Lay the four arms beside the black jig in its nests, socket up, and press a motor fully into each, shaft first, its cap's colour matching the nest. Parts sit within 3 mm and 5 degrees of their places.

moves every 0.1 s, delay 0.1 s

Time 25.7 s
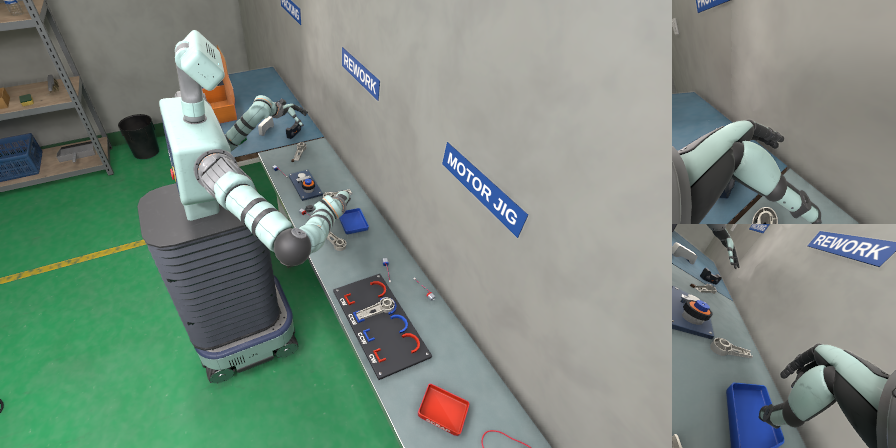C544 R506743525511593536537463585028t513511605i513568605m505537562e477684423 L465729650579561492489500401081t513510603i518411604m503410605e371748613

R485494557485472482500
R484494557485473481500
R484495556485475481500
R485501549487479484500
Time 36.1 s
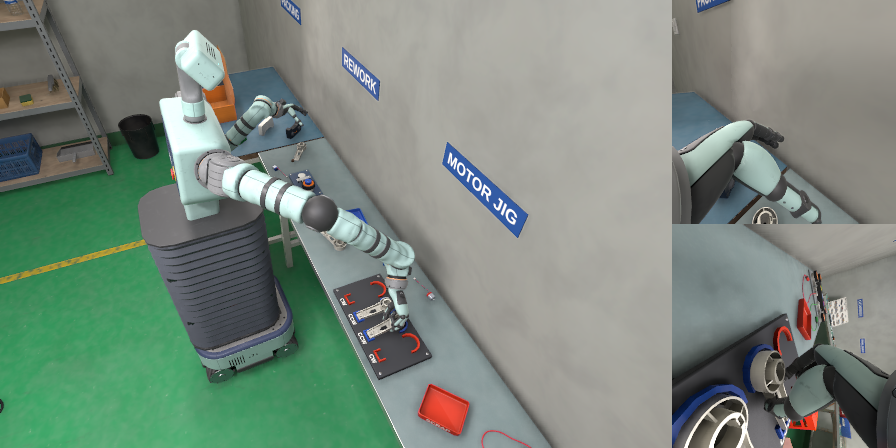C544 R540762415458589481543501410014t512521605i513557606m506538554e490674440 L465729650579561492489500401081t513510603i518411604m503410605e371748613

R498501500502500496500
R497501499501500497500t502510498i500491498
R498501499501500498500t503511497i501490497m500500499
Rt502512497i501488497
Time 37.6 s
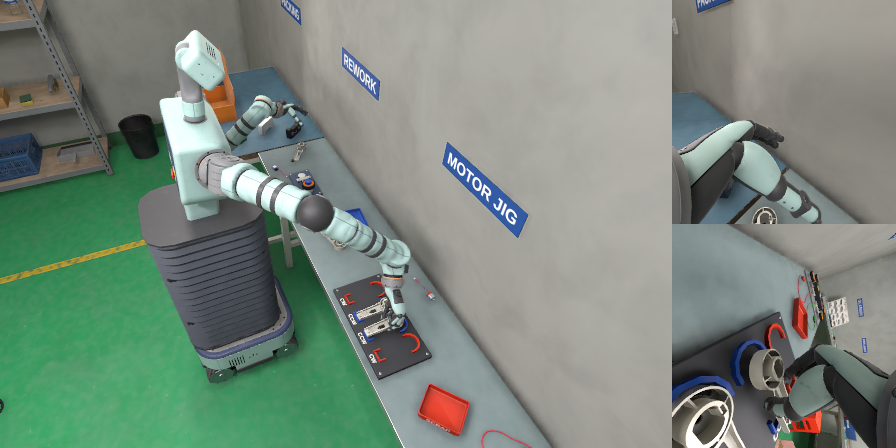C544 R537759414459589481543501410013t513522605i512557606m506538553e488670436 L465729650579561492489500401081t513510603i518411604m503410605e371748613

R495496499
R497497500m500500502
R498498500500500501500
hold
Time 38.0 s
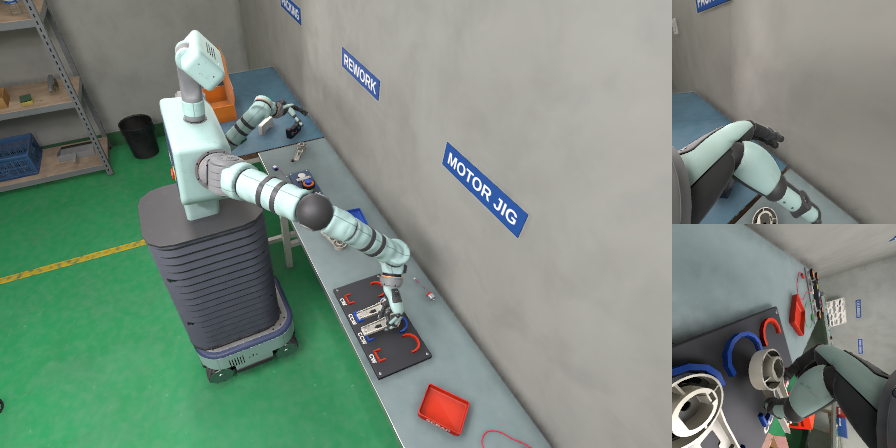C544 R535757414456588480543501410014t513521604i512557605m506538554e487669436 L465729650579561492489500401081t513510603i518411604m503410605e371748613

hold
hold
hold
R499502499498502501500
R500506499496503502500
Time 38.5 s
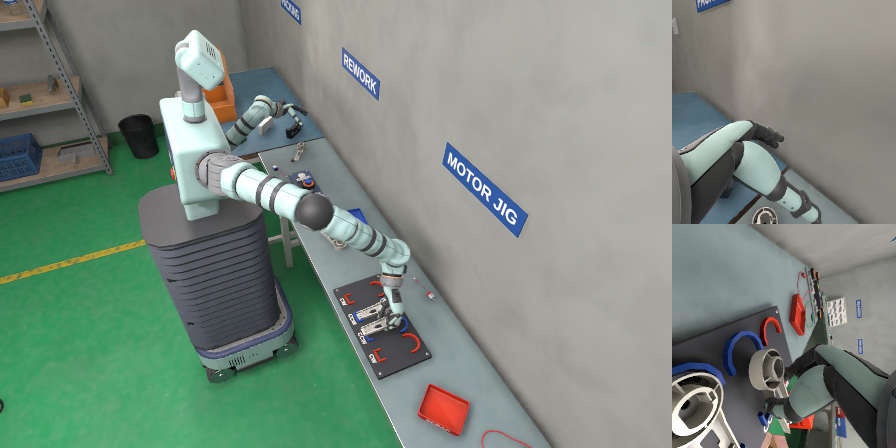C544 R535757413455587480543501410014t513521604i512557605m506538555e488669436 L465729650579561492489500401081t513510603i518411604m503410605e371748613

R503509501
R505509503
R507505504
R508501505500500499500
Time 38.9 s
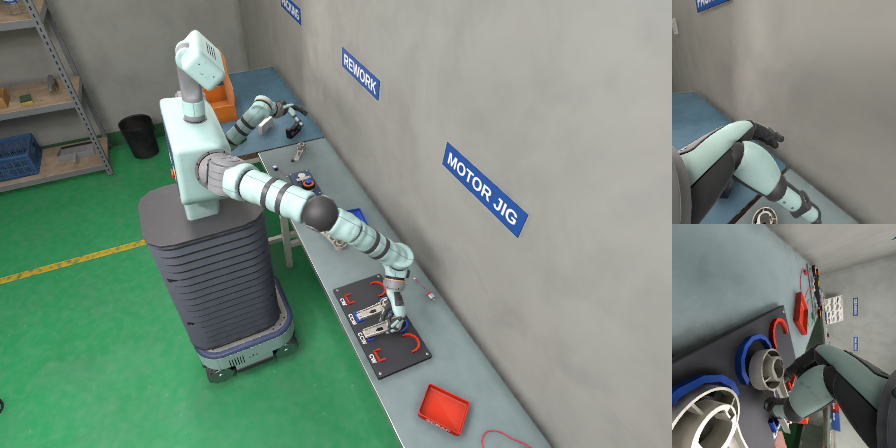C544 R537762414453585478541499409014t513521604i512557605m506538555e491674440 L465729650579561492489500401081t513510603i518411604m503410605e371748613

R505499504501500498500
R502498502501500497500
R501499501501500497500
R500500500501500496500
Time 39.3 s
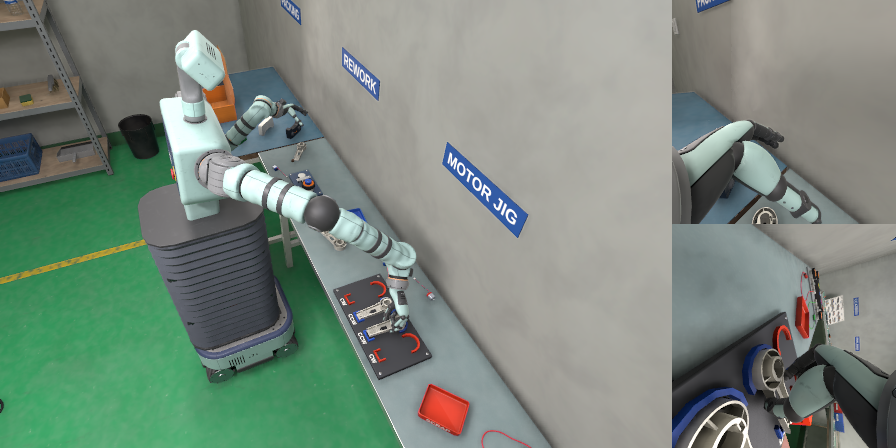C544 R540762415455587479541499409014t513521604i512558605m506538555e491676442 L465729650579561492489500401081t513510603i518411604m503410605e371748613

R498500500502500495500
R498501500502500495500
hold
R498499500501500498500
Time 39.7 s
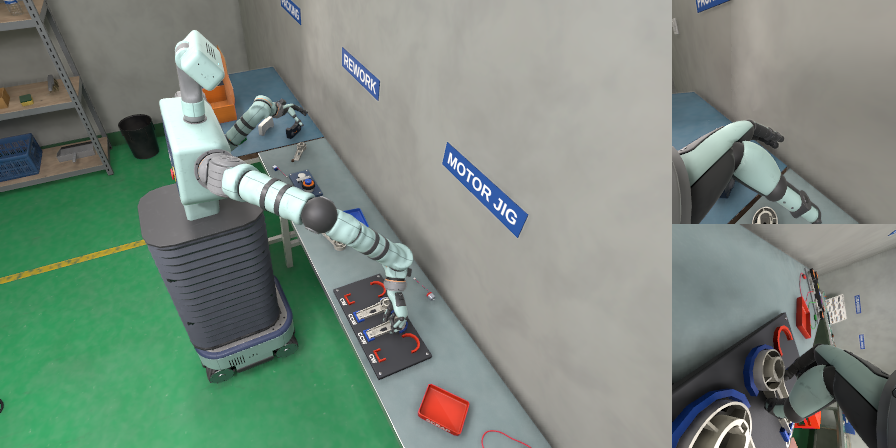C544 R540763415461590481541498409014t512521604i512558605m506538555e490675439 L465729650579561492489500401081t513510603i518411604m503410605e371748613

hold
Rt501508499i502491499
Rt500507499i501492499
Rt501509499i502490498m500500499
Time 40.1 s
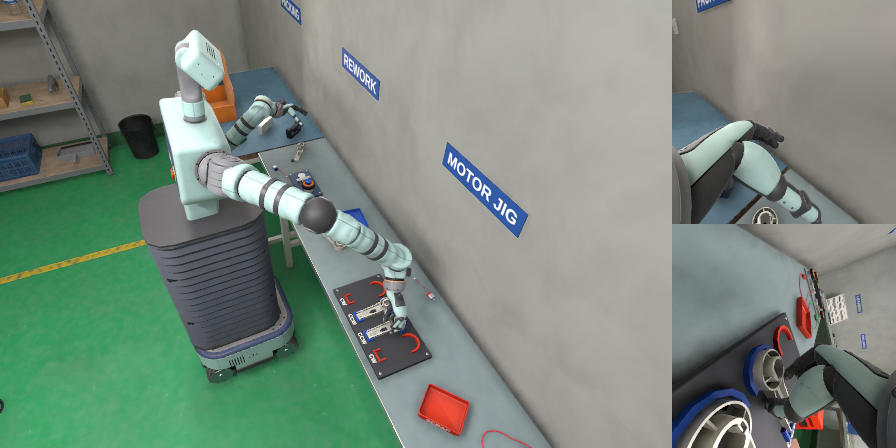C544 R540763415462591482541499409013t512522604i513558606m506538555e490674439 L465729650579561492489500401081t513510603i518411604m503410605e371748613

Rt501510498i502489497
Rt501512497i502487496
Rt501513497i502486496m500500499
Rt501514496i502485496
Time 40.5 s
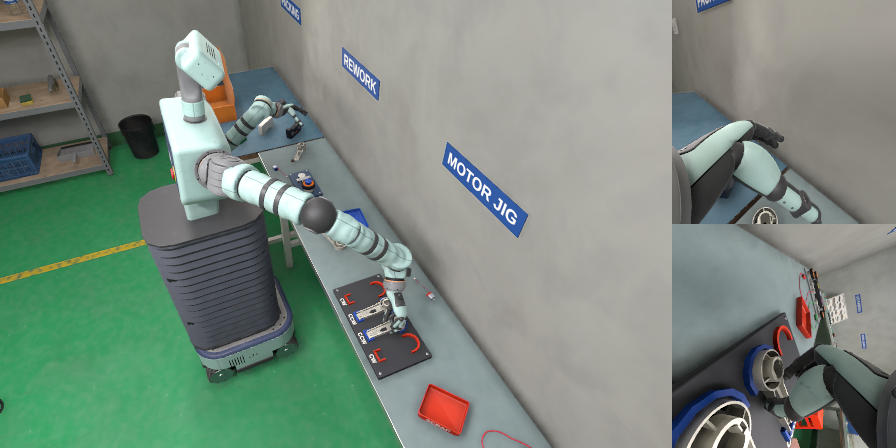C544 R540763415462591482541499409013t512522605i513557605m506538554e490674439 L465729650579561492489500401081t513510603i518411604m503410605e371748613

Rt501511497i501488497
Rt500504499i500496499
Rt500499500i500501500m500500501
Rt500498500
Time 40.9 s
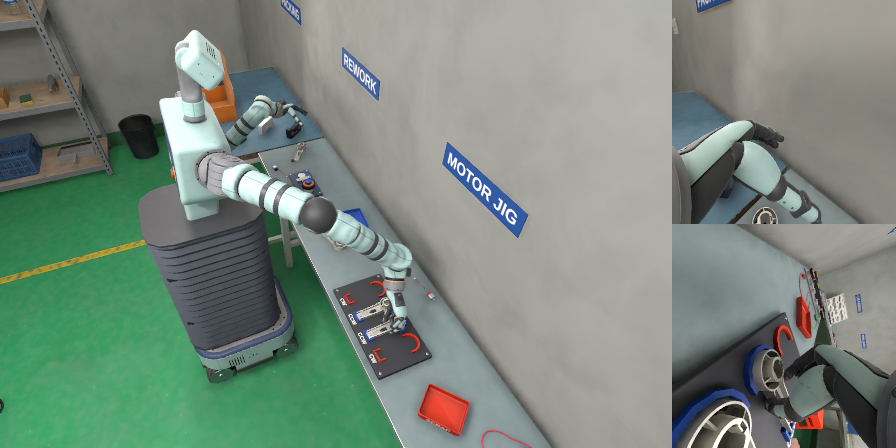C544 R540763415462591482541499409014t512522604i512558605m506538553e490674439 L465729650579561492489500401081t513510603i518411604m503410605e371748613

Ri501502500
Rt501497500i501502500
Rt501494500i501506500m500500501
Rt501493500i500506500m500499504
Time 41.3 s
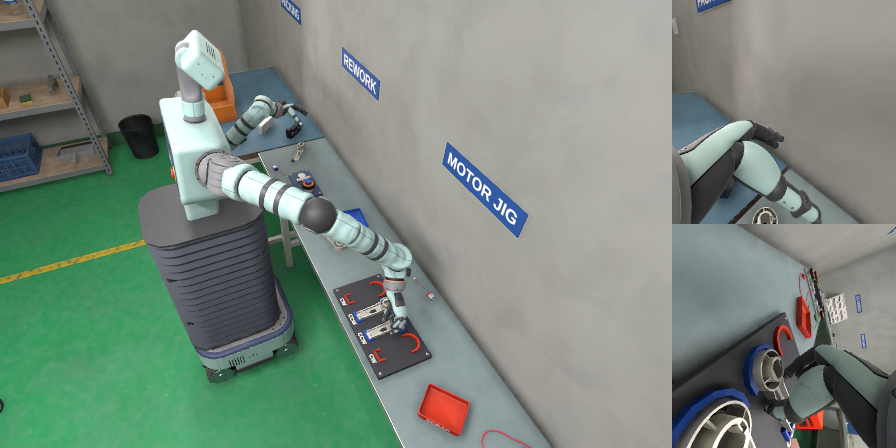C544 R540763415462591482541499409017t512519604i513560605m506538554e490674439 L465729650579561492489500401081t513510603i518411604m503410605e371748613

Rt501494500m500500505
Rt501496500i500503500m500500505
Rm500500504
Rm500499503
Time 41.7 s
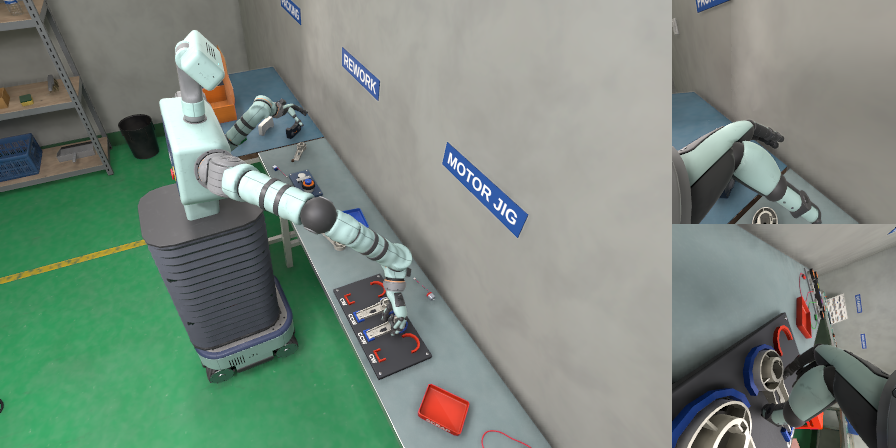C544 R540763415462591482541499409025t512514604i513565605m506537559e490674439 L465729650579561492489500401081t513510603i518411604m503410605e371748613

Rt501499500i500499499
R499498500t501505500i500496500
R499497500t501507499i500493499m500500498
R499496501t501509499i500493499m500500497
R499495501t500498500i500501500m500500501
hold
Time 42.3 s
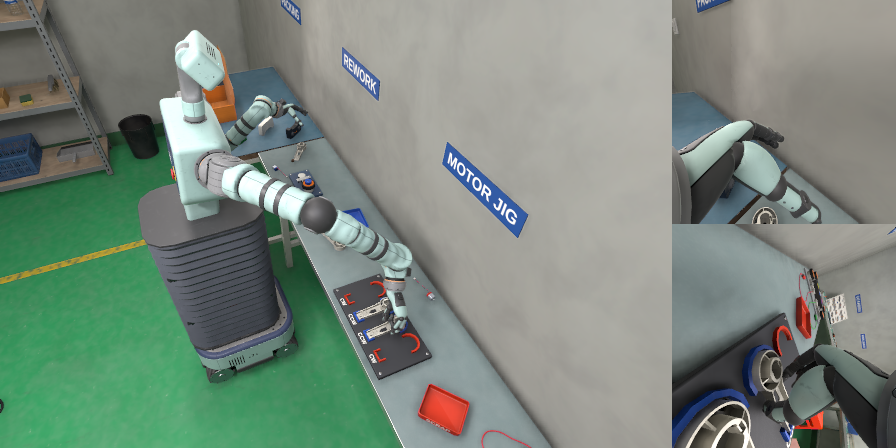C544 R540763415462591482541499409016t513519604i513560605m506536560e490674439 L465729650579561492489500401081t513510603i518411604m503410605e371748613

Ri500505501
Ri500502501
Ri500501500
hold
Li499500500m500506500
Li498500500m500528495
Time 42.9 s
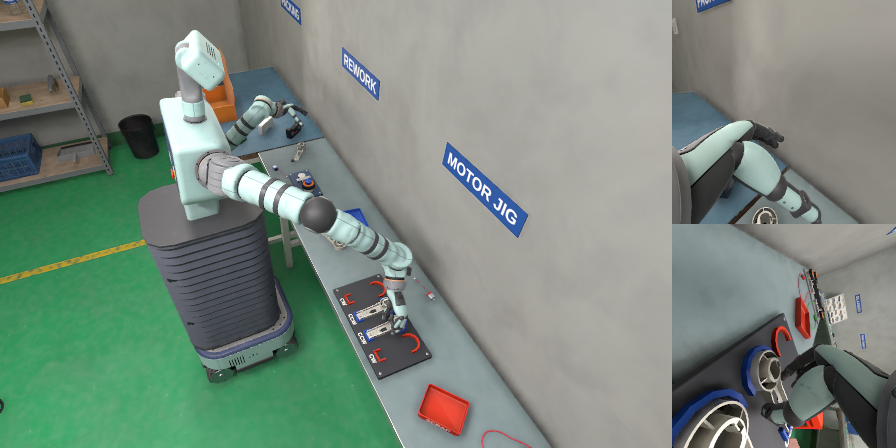C544 R540763415462591482541499409023t513515604i513564605m506536562e489674438 L465729650579561492489500401081t513510603i518411604m503410605e371748613

Li496500500m501547477
Li496500500m502544463
Lm503526466
hold
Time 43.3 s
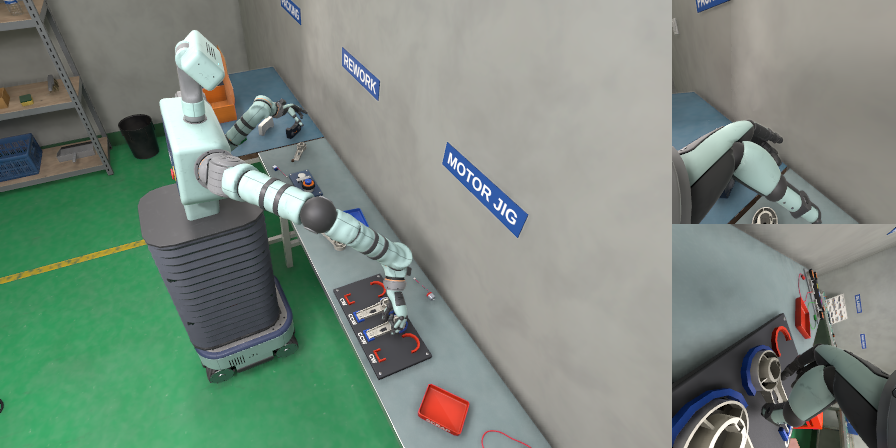C544 R540763415462591482541499409023t513515604i513564605m506536562e489674438 L465729650579561492489500401065t513510603i514411604m503455586e371748613

Lm500502493
Lm500501495
R499496500
R500490500 Lm500500497
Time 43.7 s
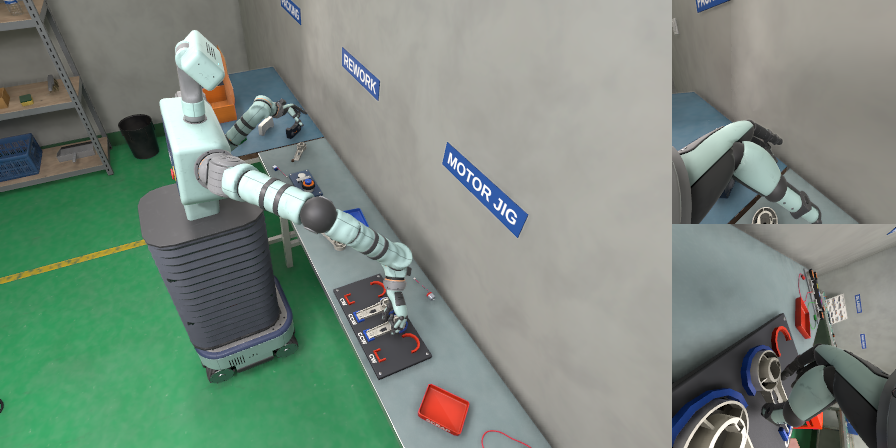C544 R540763415462591482541499409023t513515604i513564605m506536562e489674438 L465729650579561492489500401060t513511603i513412604m505463566e371748613

R501482501
R501476502
R501471502
R502467502
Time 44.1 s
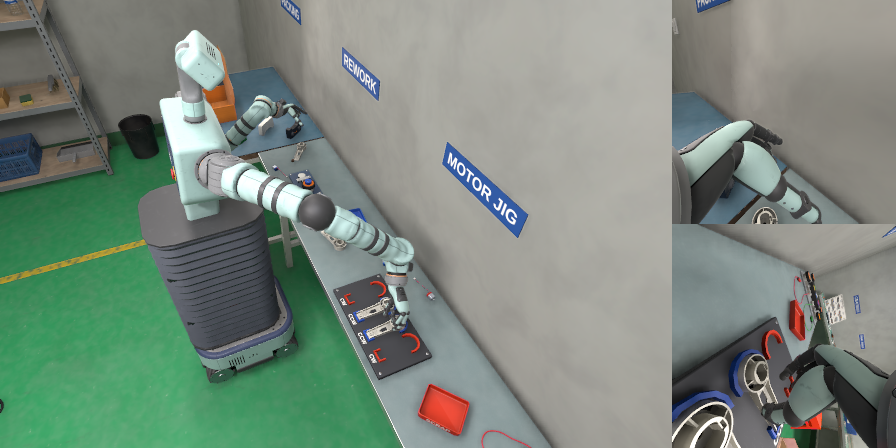C544 R541756415462591482541499409023t513515604i513564605m506536562e488670437 L465729650579561492489500401060t513511603i513412604m505463563e371748613

R501464502
R500463501
R499464501
R499471500
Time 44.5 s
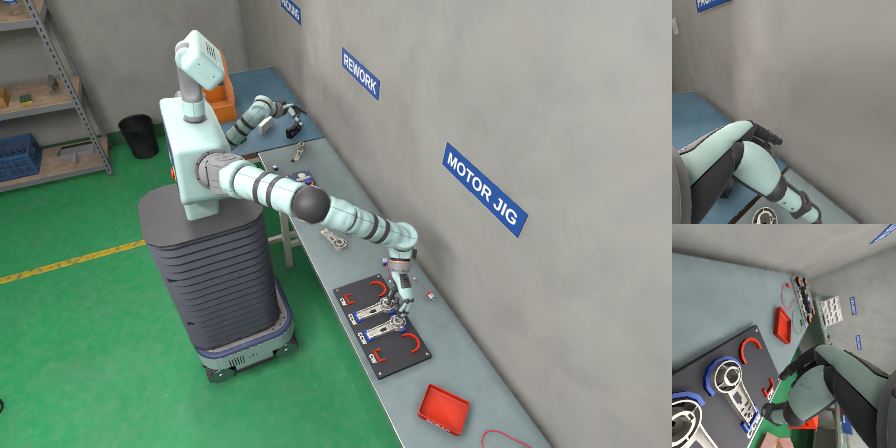C544 R542741416462591482541499409023t513515604i513564605m506536562e485661434 L465729650579561492489500401060t513511603i513412604m505463563e371748613

R498481500
R499490500
hold
R499498501
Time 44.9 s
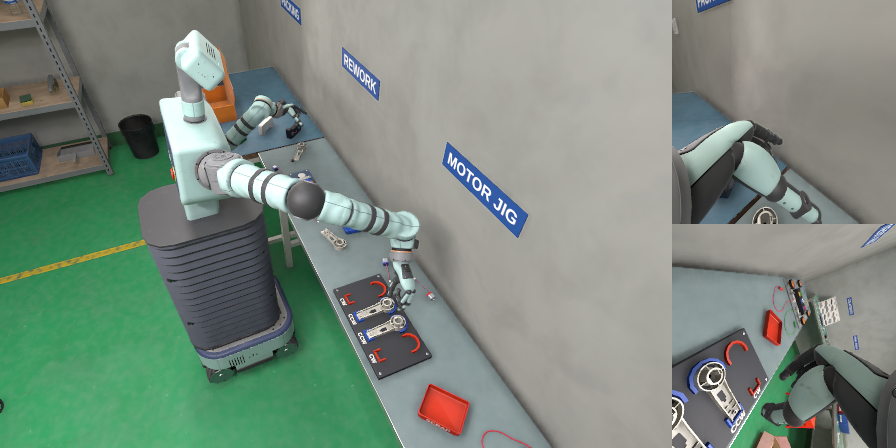C544 R542733416462591482541499409023t513515604i513564605m506536562e483657433 L465729650579561492489500401060t513511603i513412604m505463563e371748613

hold
R497497500
R494491498
R490484497
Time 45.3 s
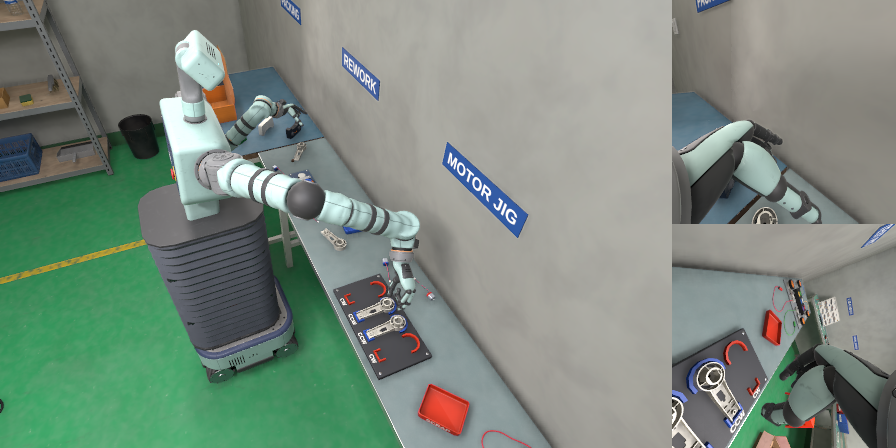C544 R541732416462591482541499409023t513515604i513564605m506536562e483657433 L465729650579561492489500401060t513511603i513412604m505463563e371748613

R485475494
R479467492
R475460490
R473457489
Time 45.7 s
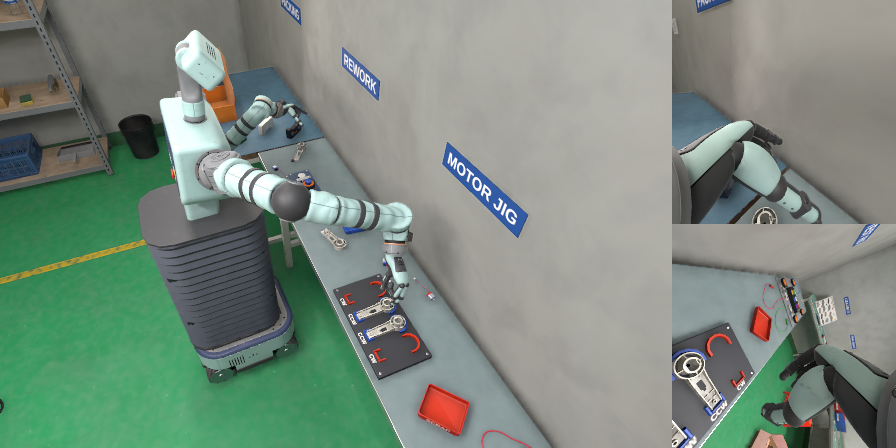C544 R534721413463591482541499409023t513515604i513564605m506536562e475652426 L465729650579561492489500401060t513511603i513412604m505463563e371748613

R475461490
R479468492
R485476495
R490484497
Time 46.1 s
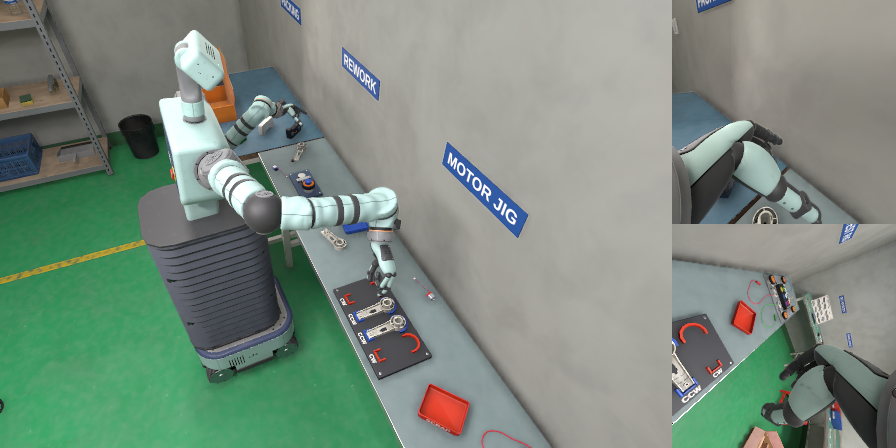C544 R525706408463591482541499409023t513515604i513564605m506536562e462651416 L465729650579561492489500401060t513511603i513412604m505463563e371748613

R495491499
hold
R498497500
R498498500
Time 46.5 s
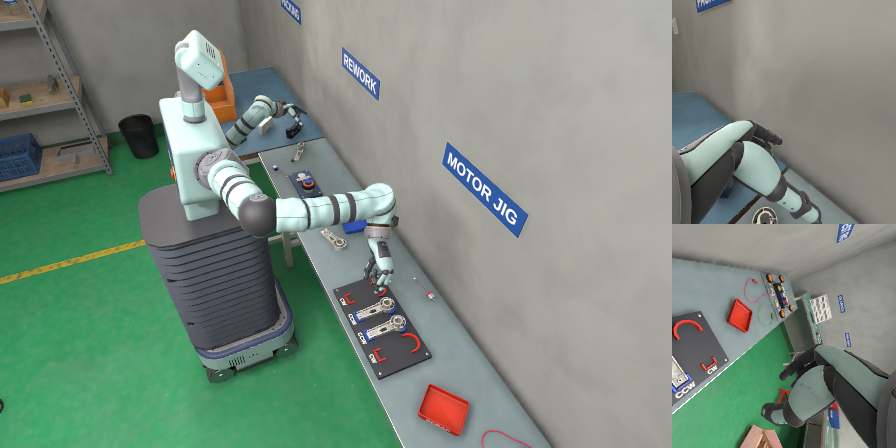C544 R523703408462591482541499409023t513515604i513564605m506536562e459652415 L465729650579561492489500401060t513511603i513412604m505463563e371748613

R498497500
R495491499
R491486497
R489484496
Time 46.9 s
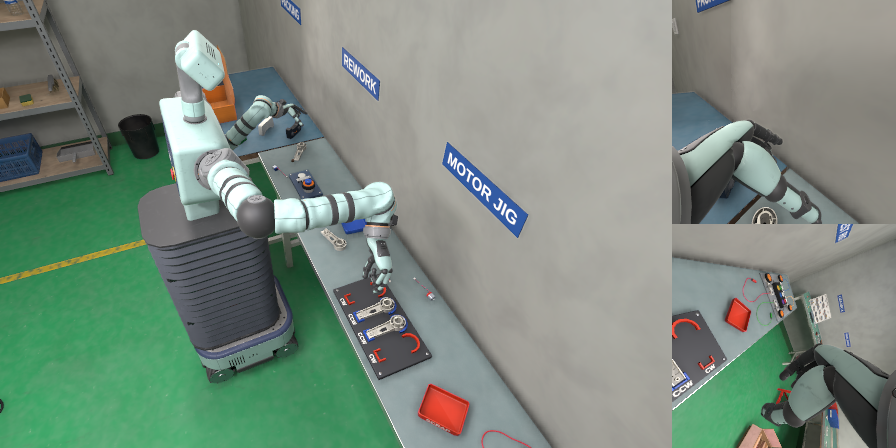C544 R522701407462591482541499409023t513515604i513564605m506536562e458652414 L465729650579561492489500401060t513511603i513412604m505463563e371748613

R488483496
R489483497
R490483497
R486476495
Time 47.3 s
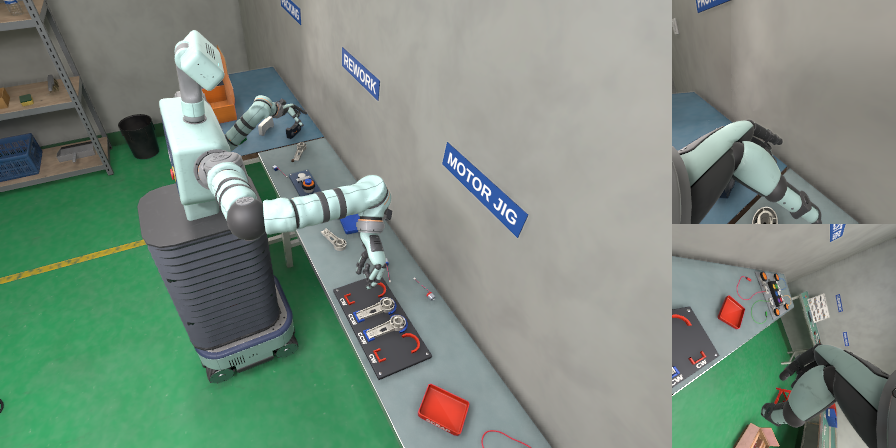C544 R518694405462591482541499409023t513515604i513564605m506536562e453652412 L465729650579561492489500401060t513511603i513412604m505463563e371748613

R478465492
R474460490
R476462491e478481502
R482471494e484482504
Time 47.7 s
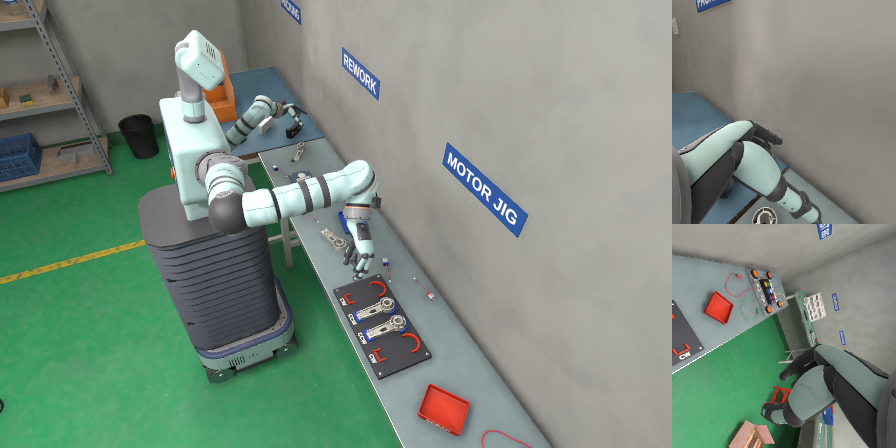C544 R509680401462591482541499409023t513515604i513564605m506536562e445646411 L465729650579561492489500401060t513511603i513412604m505463563e371748613

R488480496e489486504
R494488498e494492503
R497494499
hold
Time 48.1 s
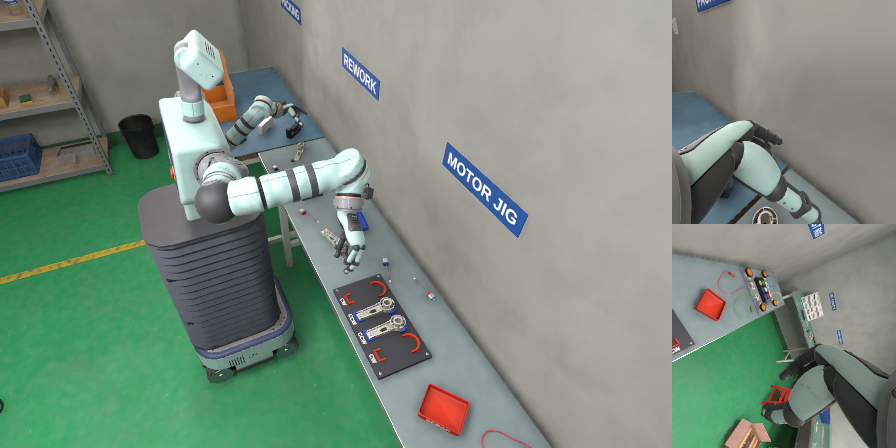C544 R505673400462591482541499409023t513515604i513564605m506536562e439640412 L465730650578561492489500401060t513511603i513412604m505463563e371748613

hold
hold
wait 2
R500499502500499500500
R503501504500499499500
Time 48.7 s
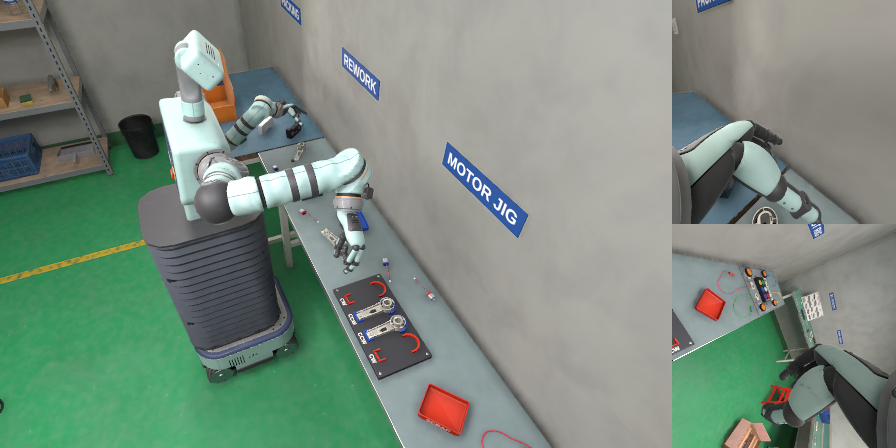C544 R505673400462591482541499409023t513515604i513564605m506536562e439640412 L465729650579561492489500401060t513511603i513412604m505463563e371748613

R507504507501498497500
R512507511502498495500e506501501
R516510516503497493500e509500502
R520513521505497492500e511503502
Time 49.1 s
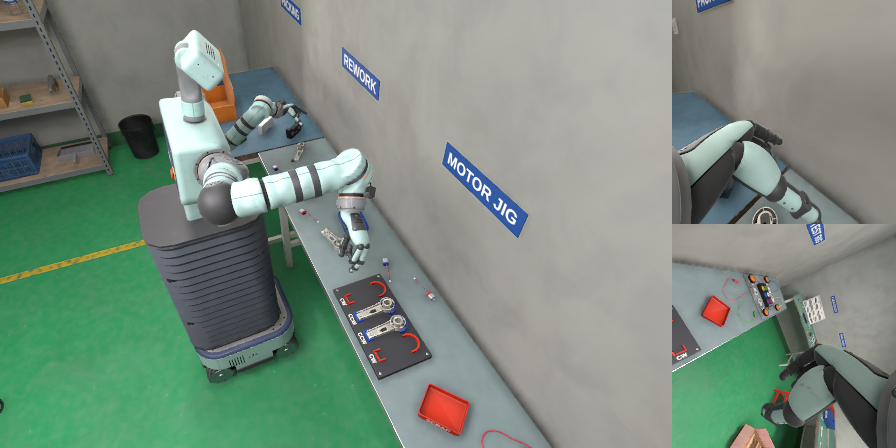C544 R509675403466592482543499410023t513515604i513564605m506536562e441641413 L465729650579561492489500401060t513511603i513412604m505463563e371748613

R524517527507497490500e514505502
R527521534510497488500e515506501
R528524541514497487500e516507501
R528527549518498487500e517509502
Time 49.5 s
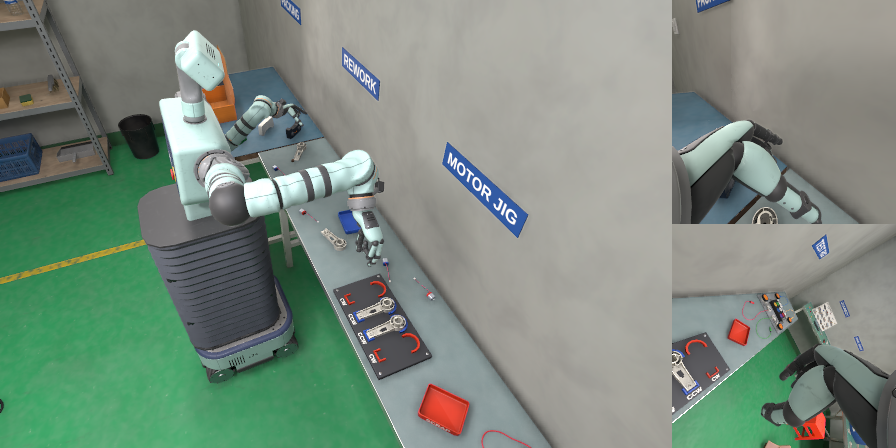C544 R520684415480598491547501412023t513515604i513564605m506536562e447643413 L465729650579561492489500401060t513511603i513412604m505463563e371748613

R526529559523501486500e518511503
R524530568529504487500e519513503
R520528575534507489500
R514525582540511492500
